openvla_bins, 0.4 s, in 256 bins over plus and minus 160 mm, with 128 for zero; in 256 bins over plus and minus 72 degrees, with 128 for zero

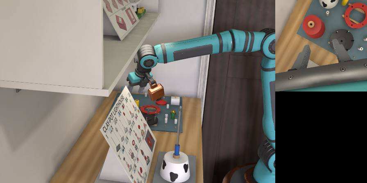R -14 4 1630, -26 70 66, 83 -19 52, 56. Camera 1557, 3 -93 -37

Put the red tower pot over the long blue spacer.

85 149 169 128 125 127 129
